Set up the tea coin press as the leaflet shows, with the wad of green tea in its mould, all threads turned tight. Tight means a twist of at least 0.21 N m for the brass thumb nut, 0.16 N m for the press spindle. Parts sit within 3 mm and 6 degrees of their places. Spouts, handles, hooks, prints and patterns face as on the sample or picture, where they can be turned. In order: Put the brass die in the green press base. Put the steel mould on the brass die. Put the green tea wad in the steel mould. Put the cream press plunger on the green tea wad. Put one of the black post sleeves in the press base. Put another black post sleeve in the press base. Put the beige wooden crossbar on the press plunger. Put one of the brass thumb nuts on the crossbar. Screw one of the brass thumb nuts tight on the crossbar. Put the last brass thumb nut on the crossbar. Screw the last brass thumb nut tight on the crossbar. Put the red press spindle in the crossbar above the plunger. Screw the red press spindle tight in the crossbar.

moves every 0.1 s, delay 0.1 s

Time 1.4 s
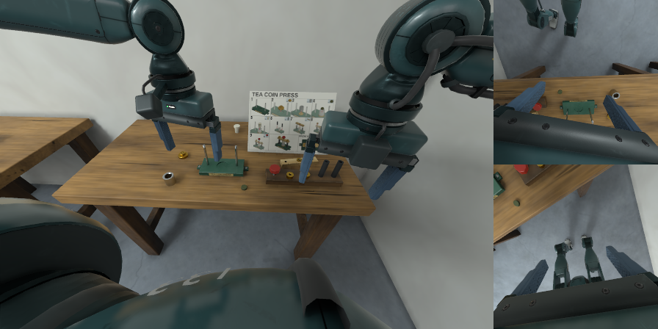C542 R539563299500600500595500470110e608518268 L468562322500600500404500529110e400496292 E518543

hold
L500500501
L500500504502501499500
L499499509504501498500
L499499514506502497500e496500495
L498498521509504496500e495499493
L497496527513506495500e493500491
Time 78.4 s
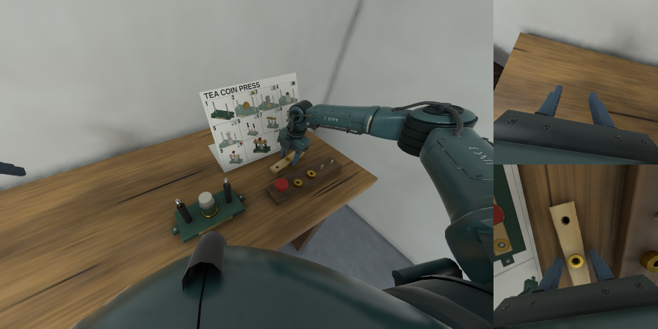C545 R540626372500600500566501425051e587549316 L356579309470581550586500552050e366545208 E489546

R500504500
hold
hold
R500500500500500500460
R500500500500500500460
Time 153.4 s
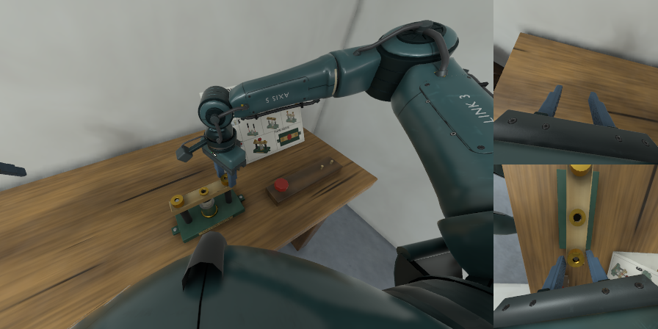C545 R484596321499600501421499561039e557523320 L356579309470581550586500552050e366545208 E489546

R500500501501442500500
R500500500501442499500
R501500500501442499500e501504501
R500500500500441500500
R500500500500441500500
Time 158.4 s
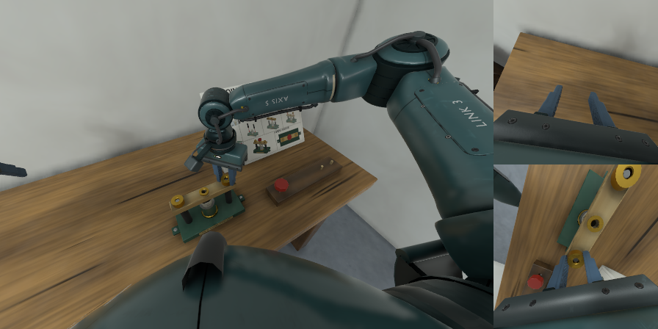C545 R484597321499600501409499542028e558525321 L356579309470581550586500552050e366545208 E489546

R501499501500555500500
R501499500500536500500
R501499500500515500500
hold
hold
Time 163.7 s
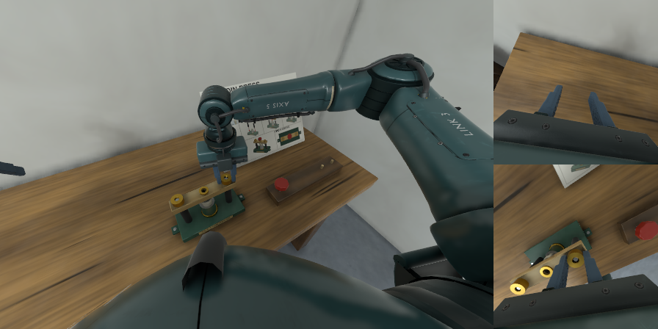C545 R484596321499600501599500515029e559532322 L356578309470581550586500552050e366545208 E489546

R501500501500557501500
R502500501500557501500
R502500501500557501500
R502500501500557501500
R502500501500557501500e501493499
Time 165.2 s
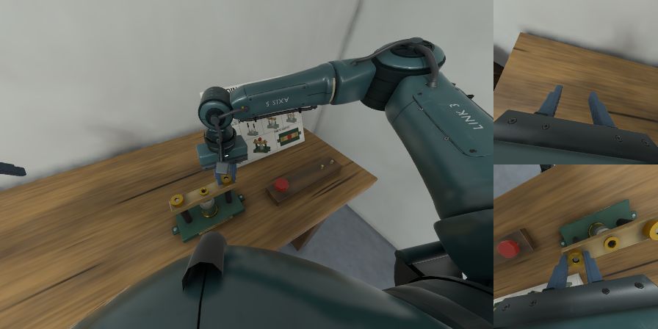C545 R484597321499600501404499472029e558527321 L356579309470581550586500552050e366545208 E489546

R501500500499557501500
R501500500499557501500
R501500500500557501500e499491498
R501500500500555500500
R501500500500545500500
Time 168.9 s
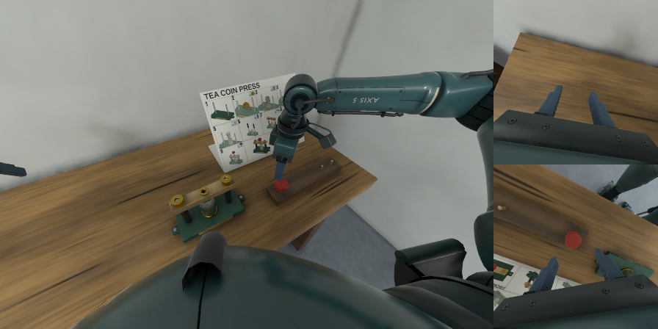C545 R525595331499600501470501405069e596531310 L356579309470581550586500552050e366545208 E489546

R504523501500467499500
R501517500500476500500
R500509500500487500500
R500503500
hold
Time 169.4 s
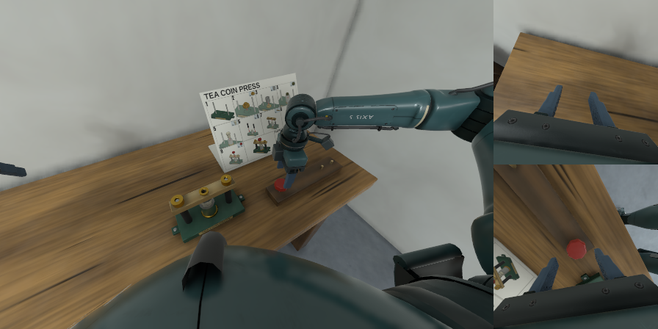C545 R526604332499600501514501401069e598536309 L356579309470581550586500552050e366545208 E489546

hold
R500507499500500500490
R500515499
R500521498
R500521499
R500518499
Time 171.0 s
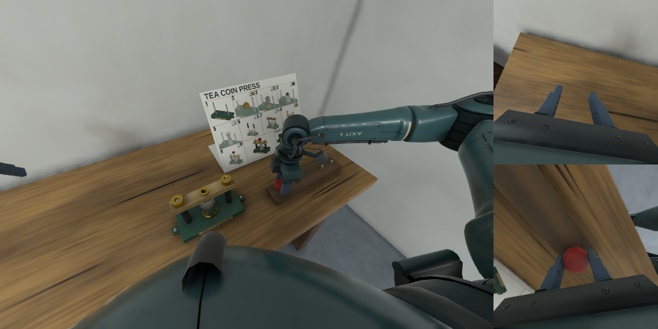C545 R526616331499600501514501401043e597541310 L356579309470581550586500552050e366545208 E489546

R500500500500500500490
R500500500500500500490
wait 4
R500492500
R500484500e501490499
R500475500500497500500e502486498
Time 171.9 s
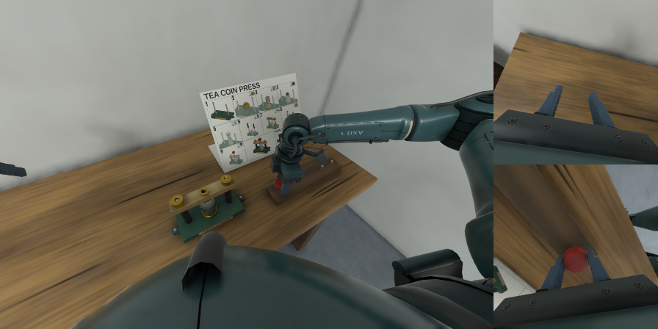C545 R526614331499600501514501401042e597541310 L356579309470581550586500552050e366545207 E489546

R499471500500493500500e502486498
R493471498500483500500e497489501
R485475495500471500500e491489505
R474479491500461499500e481490511
R466481488500454499500e472490515
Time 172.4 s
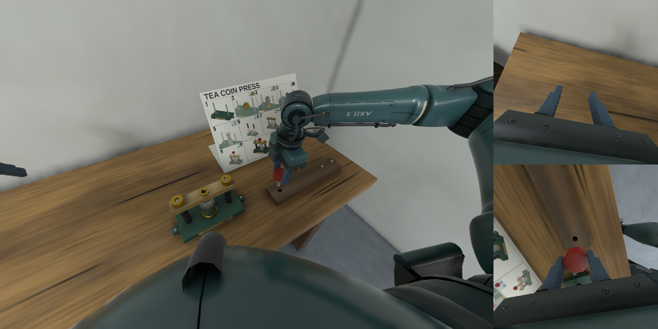C545 R522600330499600501543501410042e596535310 L356579309470581550586500552050e366545208 E489546

R462483483500451499500e469489515
R463484478500450499500
R466484474500450500500
R468484472500450500500
R469485471500450500500
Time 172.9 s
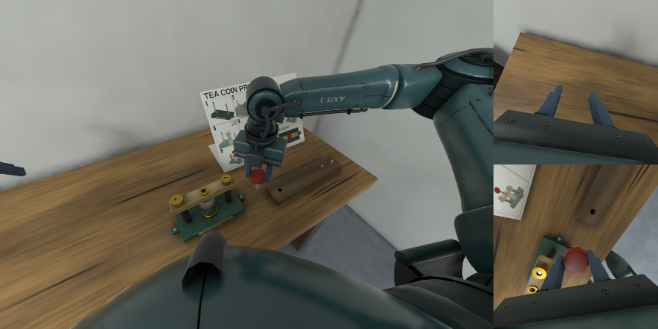C545 R504591319500600501597500477042e581529317 L356579309470581550586500552050e366545208 E489546

R468485472500450500500
R466485478500452500500e463491506
R464485486500453500500
R461485497500453500500
R461486505500453500500
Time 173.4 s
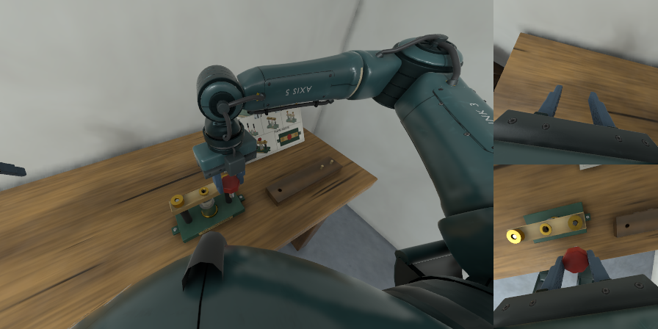C545 R486583308500600501580500560042e563526321 L356579309470581550586500552050e366545208 E489546

R463487511500456500500
R468489512501460500500
R476492510501470501500
R485495506500480501500
R493498503500490500500
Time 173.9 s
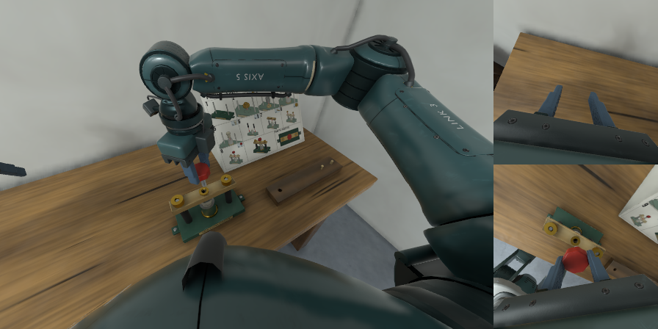C545 R470578312499600501525499597042e546527321 L356579309470581550586500552050e366545208 E489546

hold
hold
hold
hold
R500505500
R499511501499500499500
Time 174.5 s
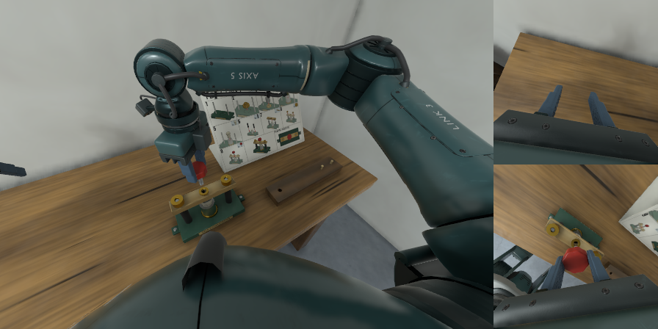C545 R469578312499600501519499598042e544527321 L356579309470581550586500552050e366545208 E489546

R499515501
R499515501
R500513500
R501510500
R500508500
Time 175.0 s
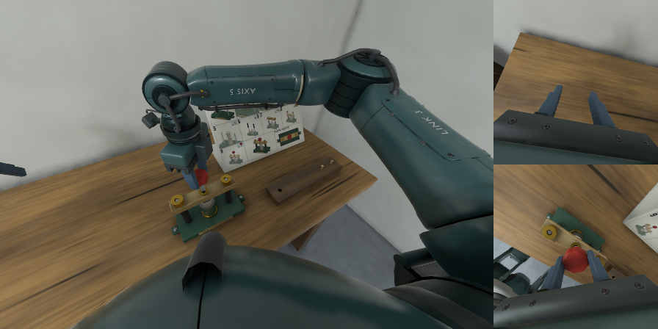C545 R469585313500600500519500598042e544531321 L356579309470581550586500552050e366545208 E489546

R500508500
R500508501
R500506501
hold
hold
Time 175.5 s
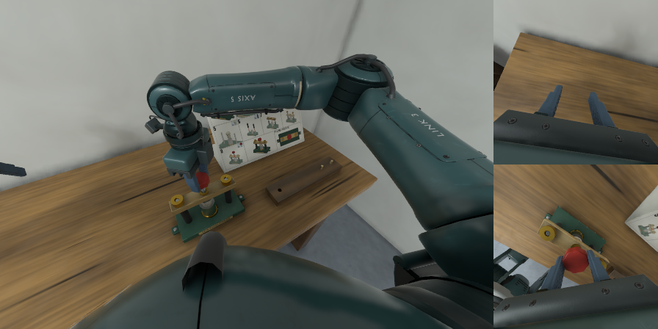C545 R469588313500600500519500598042e544532322 L356579309470581550586500552050e366545208 E489546

R500504501500522500500e501498500
R500504501500544500500e499494499
R500504501500555500500
R500504500500556500500
R499504500500556500500
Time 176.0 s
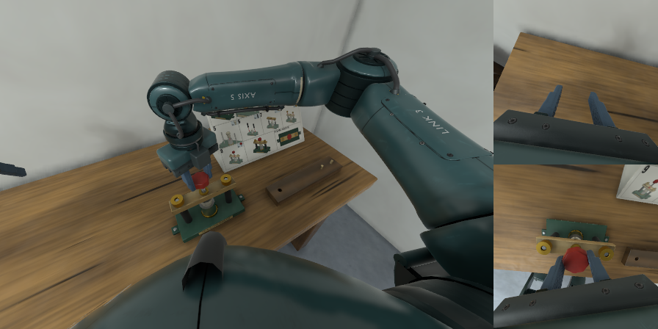C545 R469587313500600500571500571042e544530322 L356579309470581550586500552050e366545208 E489546

R499504500500557500500
R499504500500556500500
R499504500500557500500
R499504500500557500500
R499504500500556500500
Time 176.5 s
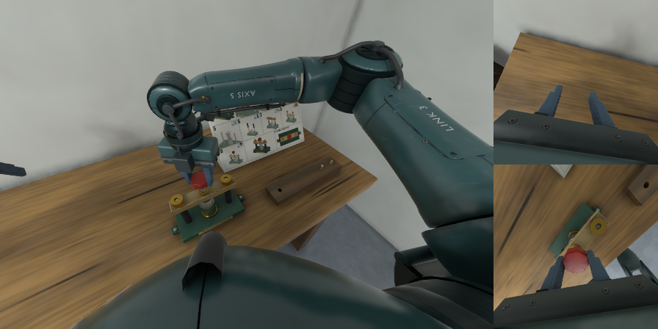C545 R469588313500600500598500478042e544528321 L356579309470581550586500552050e366545208 E489546

R499504500500556500500
R499504500500556500500e498491498
R499504500500557500500
R499504500500557500500
R499504500500557500500
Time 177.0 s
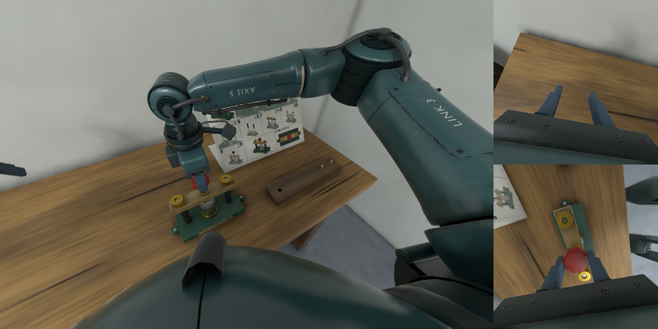C545 R469588313500600500535500406042e543524320 L356579309470581550586500552050e366545208 E489546

R498504500500556500500
R498504500500556500500
R498504500500556501500
R498504500500557501500
R498504500500556501500e498491497
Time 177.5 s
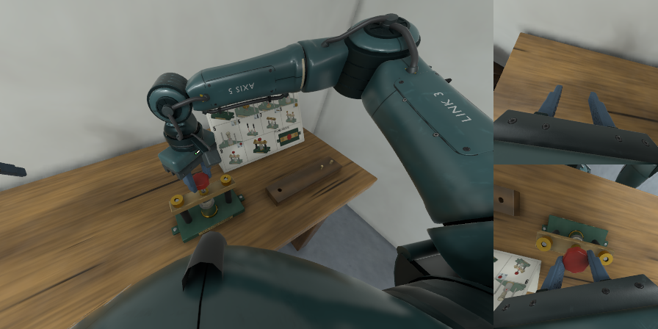C545 R469588313500600500440500420042e543521319 L356579309470581550586500552050e366545208 E489546

R498504500500557500500e497489496
R498504500500557500500e497489496
R498504500500556501500e497490496
R498504500500557501500e496489495
R498504500500556500500
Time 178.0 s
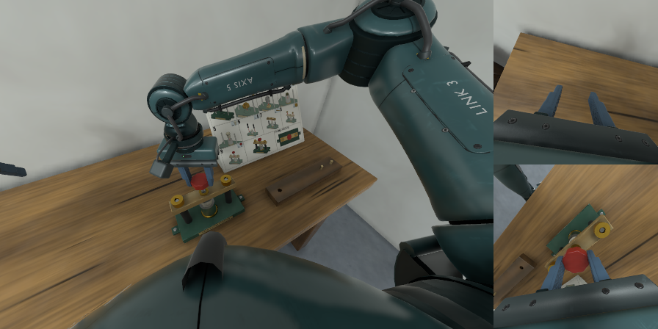C545 R469588313500600500400500506042e542515317 L356579309470581550586500552050e366545208 E489546

R498504500500557501500
R498504500500557501500
R498504500500552501500
R498504500500534501500
hold
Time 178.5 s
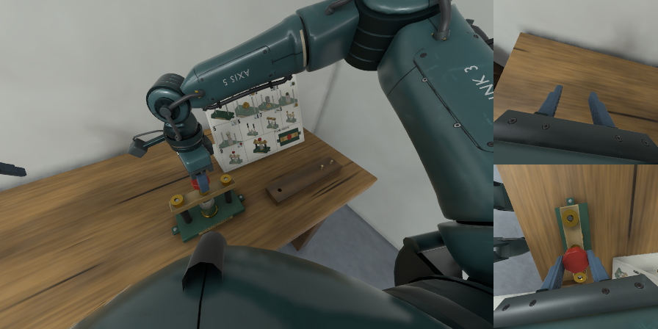C545 R469588313500600500448500585042e540509314 L356579309470581550586500552050e366545208 E489546

hold
hold
R499504500500501501511
hold
hold
hold
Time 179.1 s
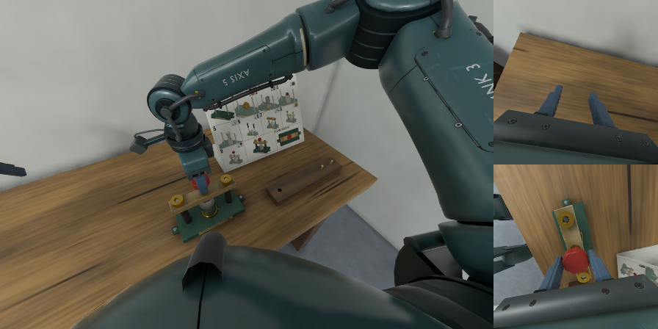C545 R469589313500600500453500588051e540508314 L356579309470581550586500552050e366545208 E489546

R500499500500487500500
R500499500500465500500
R500500501500449500500
R500500500500443500500
R500500500501442500500
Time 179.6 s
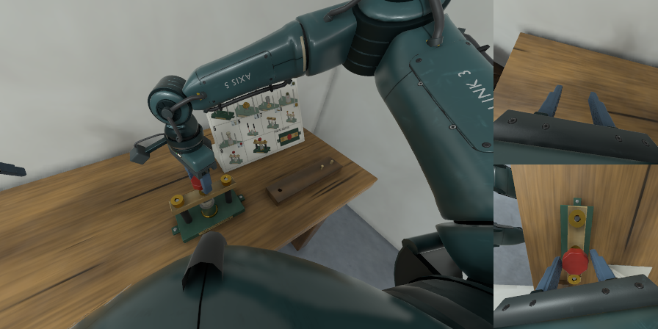C545 R469589313500600500421500561053e541511315 L356579309470581550586500552050e366545208 E489546

R500500500501441500500
R500500500500442500500
R500500500500441500500
R500500501500442500500e502508503
R500500500500442500500
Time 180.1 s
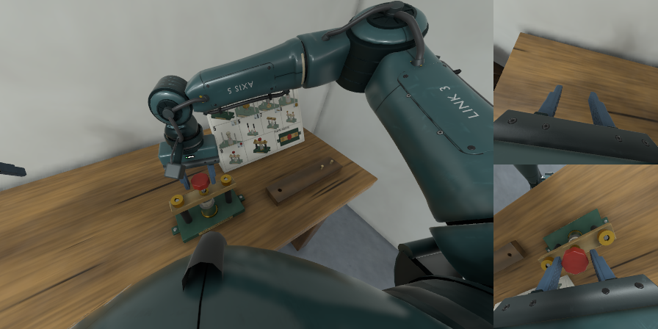C545 R469589313500600500408500461053e543518318 L356579309470581550586500552050e366545208 E489546

R500500500500442500500
R500500500500442500500
R500500500500441500500
R500500500500441500500
R501500500500442500500
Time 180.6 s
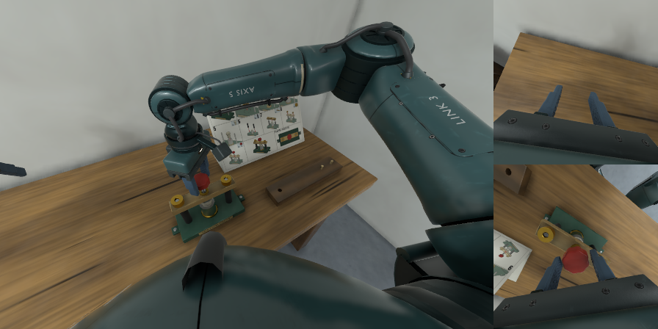C545 R469589313500600500487500401053e543523320 L356579309470581550586500552050e366545208 E489546

R500500500500442500500e501504501
R500500500500442500500
R500500500500442500500
R500500500500442500500
R500500500500441500500
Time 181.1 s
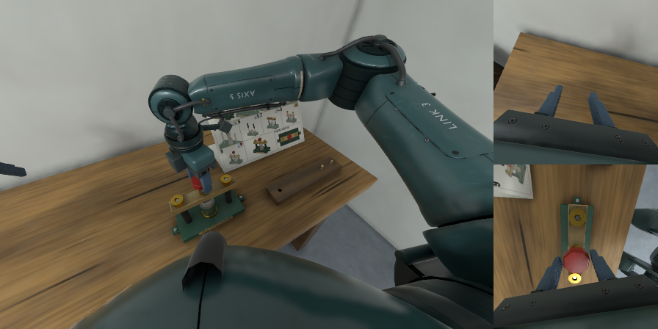C545 R469589313500600500579500439053e544527321 L356579309470581550586500552050e366545208 E489546

R500500500500442500500
R500500501500441500500
R500500500500442500500
R500500500500442500500
R500500500500442500500e499501500
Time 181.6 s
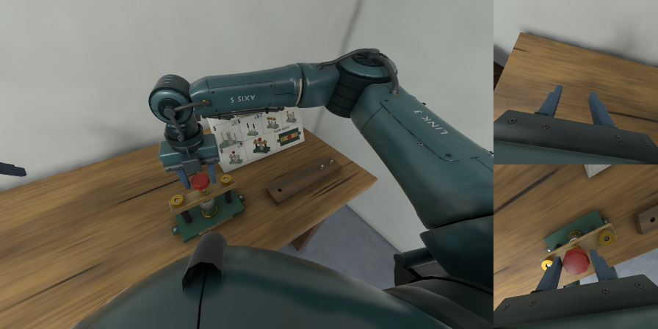C545 R469589313500600500592500539053e544531321 L356579309470581550586500552050e366545208 E489546

R500500500500441500500
R500500500500454500500
R500500500500476500500
hold
hold
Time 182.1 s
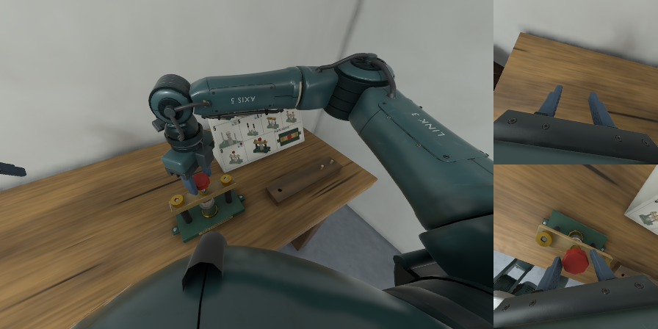C545 R469589313500600500533500594053e544532322 L356579309470581550586500552050e366545208 E489546

R500500500500501500460
R500500500500501500460
R500500500500500500460
R500500500500500500460
R500500500500500500490
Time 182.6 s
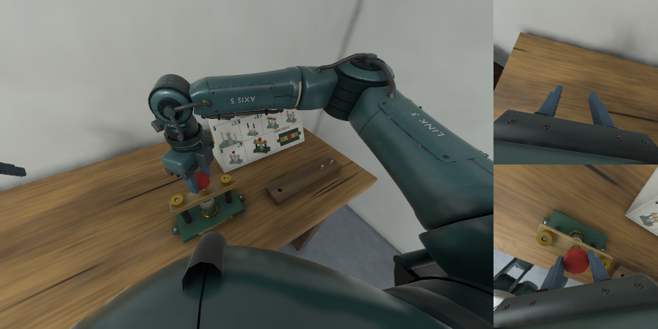C545 R469589313500600500533500594043e544532322 L356579309470581550586500552050e366545208 E489546

R500500500500500500490
R500500500500512500490
R500500500500535500500
R500500500500552500500
R500500500500557500500
R500500500500558500500
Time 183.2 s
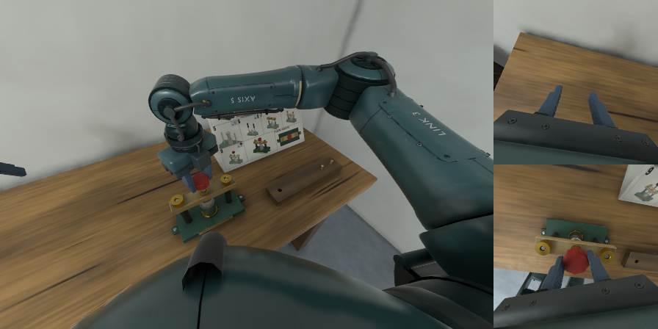C545 R469589313500600500569500573042e544531321 L356579309470581550586500552050e366545208 E489546

R500500500500559500500
R500500500500559500500
R499500499500558500500e498490498
R499500499500559500500
R499500499500559500500
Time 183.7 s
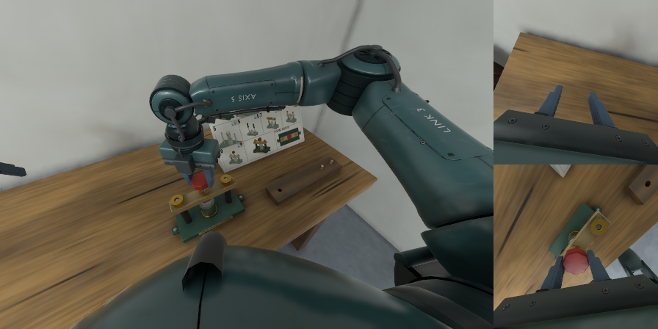C545 R469589313500600500597500477042e544528321 L356579309470581550586500552050e366545208 E489546

R499500500500558500500
R498500500500558500500
R498500500500559500500
R498500500500559500500
R498500500500558501500
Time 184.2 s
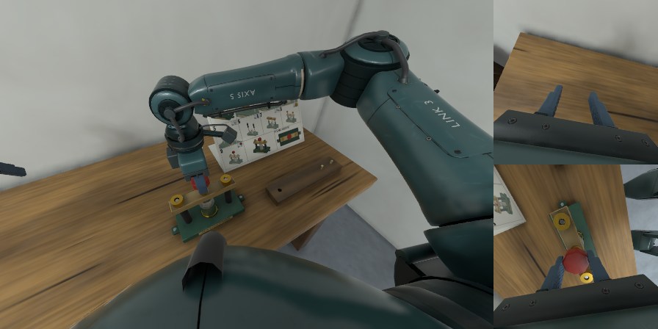C545 R469589313500600500528500404042e543525320 L356579309470581550586500552050e366545208 E489546

R498500500500558501500
R498500501500558501500e498489497
R498500501500559501500
R498500501500559501500
R498500501500558501500
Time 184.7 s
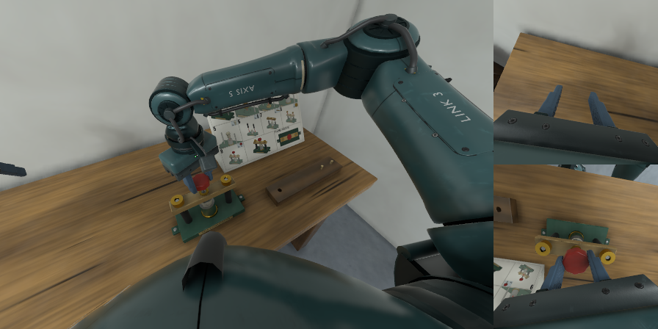C545 R469590313500600500431500427042e543520319 L356579309470581550586500552050e366545208 E489546

R498500501500559501500
R498500501500559501500
R498500501500559500500
R498500501500559500500e497486494
R499500501500559501500
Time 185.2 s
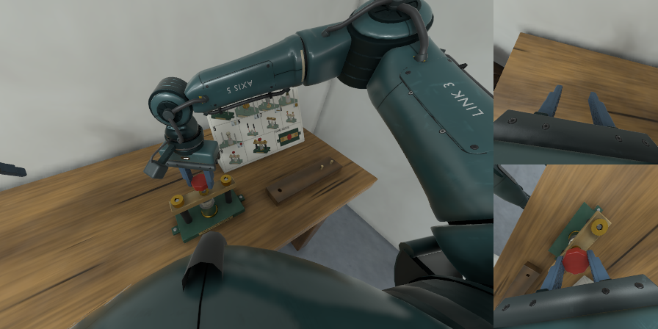C545 R469590313500600500403501523042e542515317 L356579309470581550586500552050e366545208 E489546

R499500501501559500500
R499500501501546500500
R499500501500524500500
hold
hold
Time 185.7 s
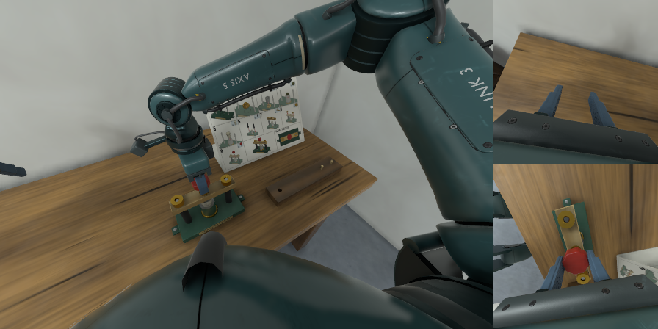C545 R469590313500600500452500588042e540510314 L356579309470581550586500552050e366545208 E489546

R499500500500500501511
hold
hold
hold
R501500500500496500500
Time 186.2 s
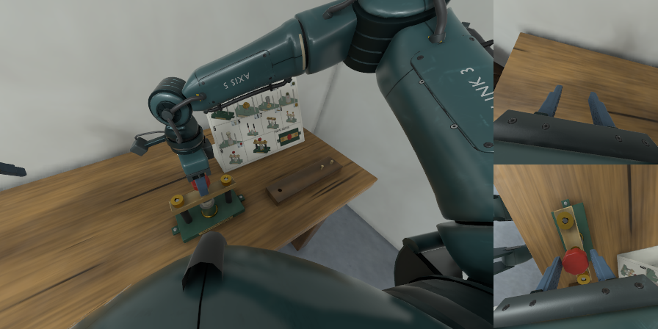C545 R469590313500600500453500588053e540509314 L356579309470581550586500552050e366545208 E489546

R501500500500477500500
R500500500500455500500
R500500500501444500500
R500500501501442500500
R500500500501441499500
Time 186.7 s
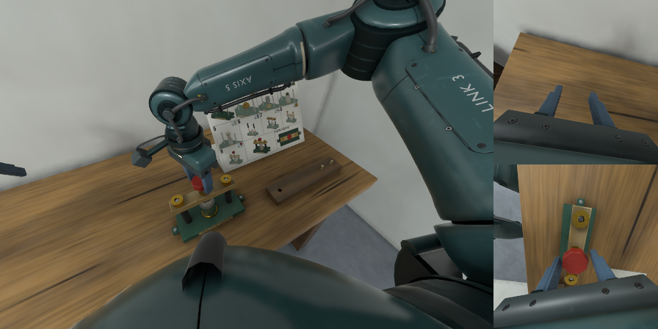C545 R469590313499600500415500552053e541513316 L356579309470581550586500552050e366545208 E489546

R500500501500442500500
R500501500500442500500
R501501500500442500500e502508503
R500500500500441500500
R500500500500442500500
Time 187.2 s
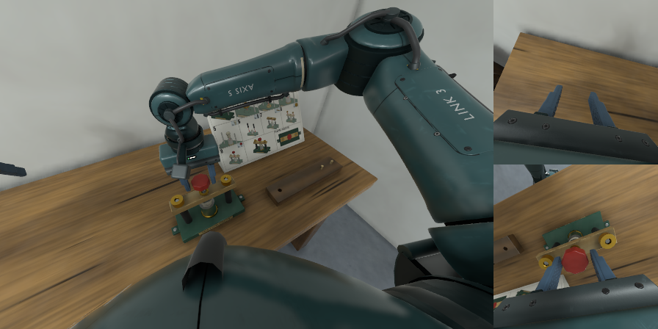C545 R469590313500600500412500452053e543519319 L356579309470581550586500552050e366545207 E489546

R500500500500442500500
R500500500500441500500
R500500500500441500500
R500500500500442500500
R500500500500441500500
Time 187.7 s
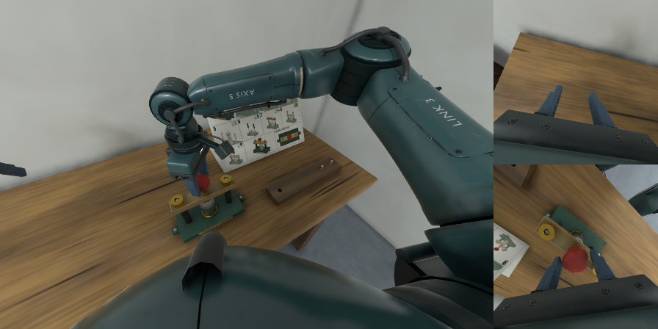C545 R469590313500600500497500400053e543524320 L356579309470581550586500552050e366545208 E489546

R500500500500441500500e501505501
R500500501500442500500
R500500500500442500500
R500500500500442500500
R500501500500441500500
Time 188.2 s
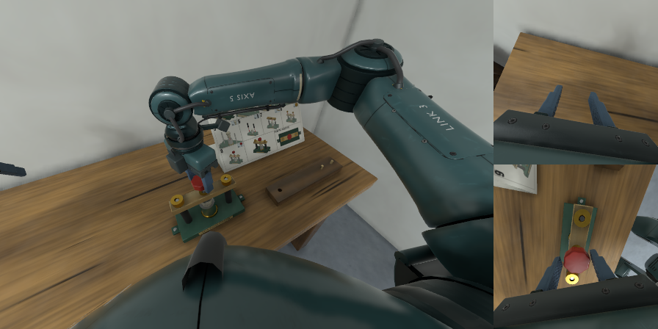C545 R469590313500600500585500447053e544528321 L356579309470581550586500552050e366545208 E489546

R500500500500442500500
R500500500500442500500
R500500500500441500500e500501500
R500500500500442500500
R500500500500441500500
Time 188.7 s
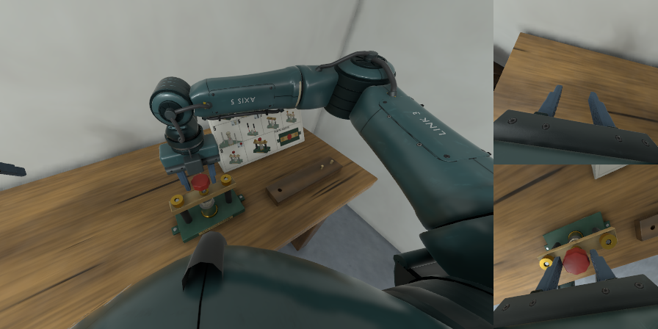C545 R469590313500600500588500548053e544531321 L356579309470581550586500552050e366545208 E489546

R500500500500445500500
R500500500500465500500
hold
hold
R500500500500500500460
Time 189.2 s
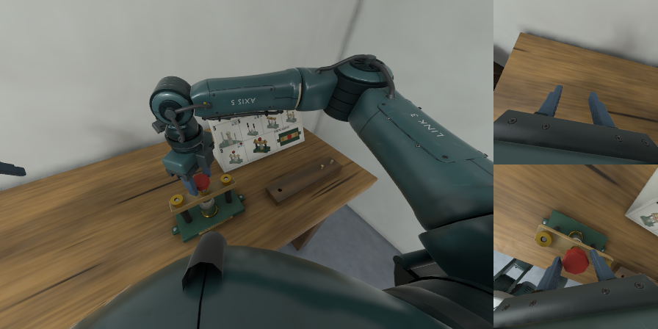C545 R469590313500600500533500594053e544532322 L356579309470581550586500552050e366545208 E489546

R500500500500500500460
R500500500500500500460
R500500500500500500460
R500500500500504500490
R500500500500524500490
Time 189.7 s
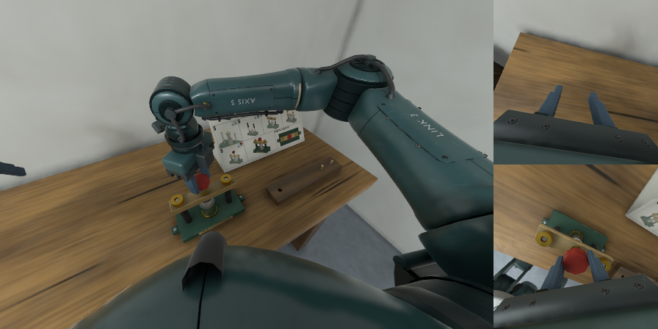C545 R469590313500600500533500594042e544532322 L356579309470581550586500552050e366545208 E489546

R500500500500545500490
R500500500500556500500
R500500500500558500500
R500500500500558500500
R500500500500558500500e499492499
